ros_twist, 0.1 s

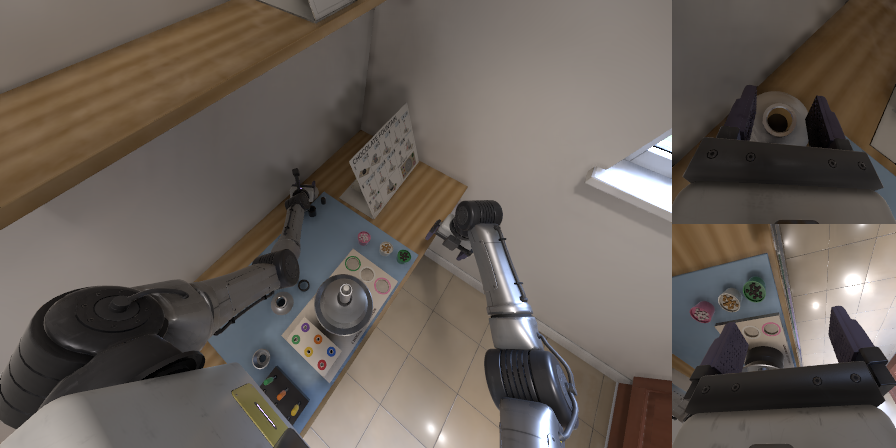R 628 -45 1030, 0 0 -100, 0 -100 0, 94. L 600 542 858, 73 51 -45, 57 -82 0, 58. Base. Camera 209 41 1662, 36 30 -88, 64 -77 0

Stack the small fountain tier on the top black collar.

right_twist: {linear: {x: 0.000, y: 0.000, z: 0.000}, angular: {x: 0.00, y: 0.00, z: 0.00}}
right_gripper: {position: 0.094}
left_twist: {linear: {x: 0.006, y: 0.002, z: -0.054}, angular: {x: 0.00, y: 0.00, z: 0.00}}
left_gripper: {position: 0.058}
cmd_vel: {linear: {x: 0.000, y: 0.000}, angular: {z: 0.00}}
